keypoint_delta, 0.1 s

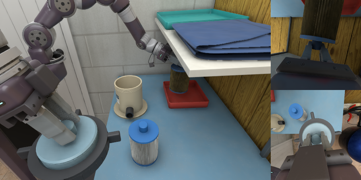R -139 203 192, 38 92 5, 14 -1 -99, 35. L 215 302 684, 84 40 -37, 41 0 91, 29. Base. Camera 1333, -3 55 83, 100 6 0

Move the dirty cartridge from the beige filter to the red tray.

R500499500502501490499501509 L501515498496499491505499510 B500500500
